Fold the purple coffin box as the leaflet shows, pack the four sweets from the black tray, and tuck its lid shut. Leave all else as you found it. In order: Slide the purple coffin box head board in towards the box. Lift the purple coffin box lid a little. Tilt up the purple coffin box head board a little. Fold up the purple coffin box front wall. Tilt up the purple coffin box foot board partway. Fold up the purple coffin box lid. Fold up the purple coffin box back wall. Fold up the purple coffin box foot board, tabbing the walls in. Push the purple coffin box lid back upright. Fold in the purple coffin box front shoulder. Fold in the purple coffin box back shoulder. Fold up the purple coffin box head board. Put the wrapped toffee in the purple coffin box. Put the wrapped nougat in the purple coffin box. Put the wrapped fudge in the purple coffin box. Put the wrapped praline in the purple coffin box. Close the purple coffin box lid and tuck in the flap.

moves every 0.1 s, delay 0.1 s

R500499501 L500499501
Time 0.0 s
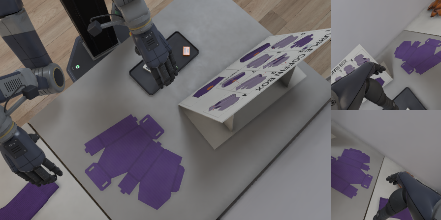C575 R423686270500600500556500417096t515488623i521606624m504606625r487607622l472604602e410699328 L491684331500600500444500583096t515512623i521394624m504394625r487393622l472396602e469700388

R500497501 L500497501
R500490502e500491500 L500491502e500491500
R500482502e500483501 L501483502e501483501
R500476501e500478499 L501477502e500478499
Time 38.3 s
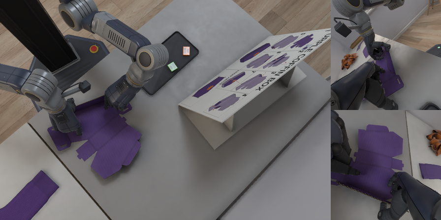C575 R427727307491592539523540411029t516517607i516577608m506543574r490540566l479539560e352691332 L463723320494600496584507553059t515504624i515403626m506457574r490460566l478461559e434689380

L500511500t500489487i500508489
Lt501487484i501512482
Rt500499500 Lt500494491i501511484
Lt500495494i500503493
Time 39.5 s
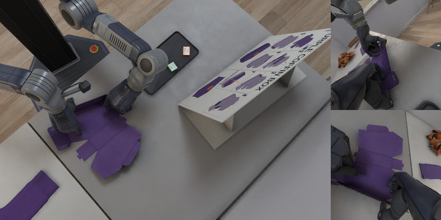C575 R427727307491592539523539411030t516516607i516577608m506543574r490540566l479539560e352691332 L463731320495600496584507554022t516479607i517428607m506456572r490460564l479461558e434689381

L493504495t500506500m500500503
L495504496i499497500r500500501
L495503497t501502500
L496500498t501500499
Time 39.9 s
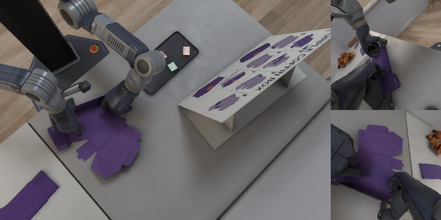C575 R427727307491592538523539411029t516517607i516577608m506543574r490540566l479539560e352691332 L461730318495600496584506554030t516485607i516423608m506457574r490460565l478461559e434690381

L496495498
L496490497t501498499
Rt501500500 L495487496t500497499
L493487495t500496498
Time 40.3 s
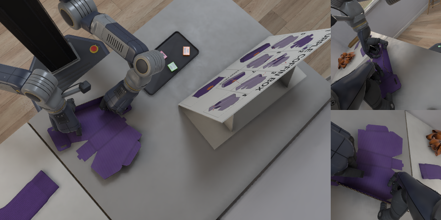C575 R427727307491592538523539411029t516517607i516577608m506543574r490540566l479539560e352691332 L461728318495600497584506554032t517487608i516423608m506457574r490460566l478461559e433690381

L490487494
L487487492t499495498
L486490492t499495498
L494494496
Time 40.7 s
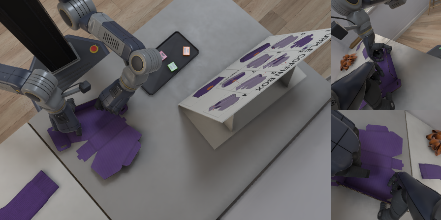C575 R427727307491592538523539411029t516517607i516578608m506543574r490540566l479539560e352691332 L458722316495600496584506554030t517484607i516423608m506457574r490460566l478461559e433689380

Ri498515503 L504496501
L516495503499498499500
L526494503498495497500t500501500
L537496499497491495500t500502501
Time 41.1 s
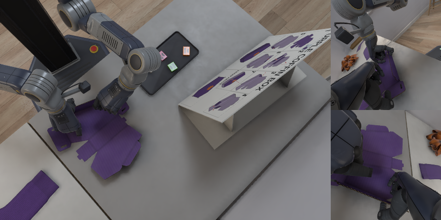C575 R427727307491592539523540411029t516517607i516578608m506543574r490540566l479539560e352691332 L460719316495600496584506554026t516481606i516423608m506457574r490460566l478461559e434689379

R498509501 L544499494496487494500
L546501492496486493500t500502501
Ri499515503 L546502492496486492500
L545502492496486492500e508495492
